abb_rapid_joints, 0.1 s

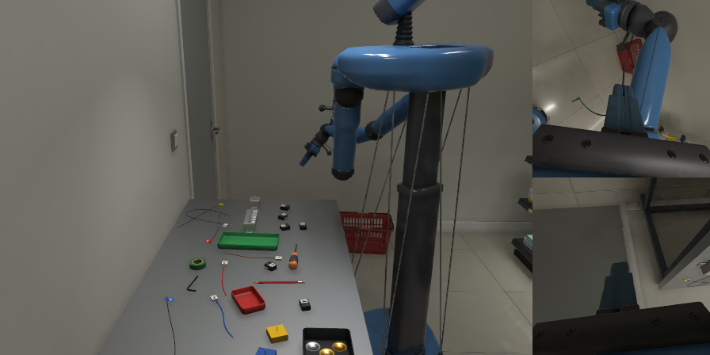R joints -13 43 45 32 -68 -63, 703 39 113, 22 55 -81, -93 36 0, 0. L joints -31 13 142 0 -110 -120, 461 -11 349, 60 -35 -72, 28 -74 61, 0. Torso joints 770. Base. Camera -1394 1332 853, 85 -43 -32, -46 -89 -2
T_ROB_R: MoveAbsJ [-13.0,42.8,45.0,31.6,-68.4,-62.7], vmax, fine, tool0;
T_ROB_R: g_MoveTo 0.0;
T_ROB_L: MoveAbsJ [-31.1,12.8,141.6,-0.5,-110.1,-119.5], vmax, fine, tool0;
T_ROB_L: g_MoveTo 0.1;
Set_torso [770.2];
Set_base [0.0,0.0,0.0];

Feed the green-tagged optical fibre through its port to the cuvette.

T_ROB_R: MoveAbsJ [-13.2,42.4,46.0,31.3,-68.7,-62.2], vmax, fine, tool0;
T_ROB_R: g_MoveTo 0.2;
T_ROB_L: MoveAbsJ [-30.8,12.5,142.2,-0.2,-110.2,-119.6], vmax, fine, tool0;
T_ROB_L: g_MoveTo 0.0;
Set_base [-3.4,2.8,0.7];
